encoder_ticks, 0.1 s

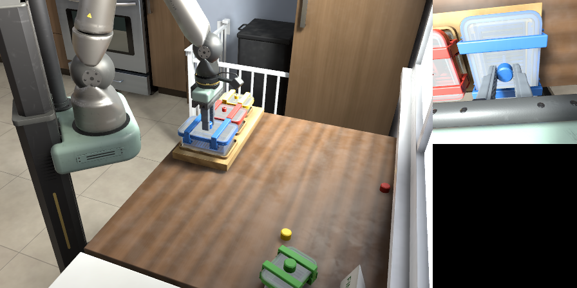R joints 10 10 -19 140 6 31 10, 319 -150 102, 0 0 -100, -70 -72 0, 23. Torso joints 495. Base. Camera -36 -1087 686, 31 78 -55, 93 -37 1
2163,2160,1830,3639,2115,2400,2162,23,495,0,0,2048

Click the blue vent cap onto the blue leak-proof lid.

2165,2164,1831,3638,2119,2397,2159,0,496,0,0,2048
